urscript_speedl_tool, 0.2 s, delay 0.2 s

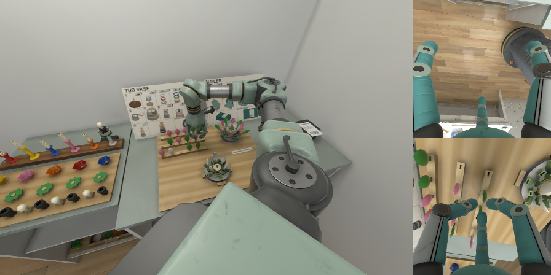R -42 481 505, 6 100 4, -1 4 -100, 18, tips 0 -17 146, 14 8 146, -15 8 146. L -620 271 -7, 0 100 0, 63 0 78, 142, tips 0 82 147, 71 -41 147, -71 -41 147. Base. Head -51 45. Camera 611, 0 70 71, 100 0 0

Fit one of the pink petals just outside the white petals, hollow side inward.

speedl(in_tool([-0.002, -0.036, 0.053, 0.00, -0.03, -0.08]), a=5) # right
rq_move(222) # right
set_thumb([0.000, 0.000, 0.000]) # right
set_index([0.000, 0.000, 0.000]) # right
set_middle([0.000, 0.000, 0.000]) # right
speedl(in_tool([0.000, 0.000, 0.000, 0.00, 0.00, 0.00]), a=5) # left
rq_move(0) # left
set_thumb([0.000, 0.000, 0.000]) # left
set_index([0.000, 0.000, 0.000]) # left
set_middle([0.000, 0.000, 0.000]) # left
set_base([0.000, 0.000, 0.00])
set_head([0.00, 0.00])
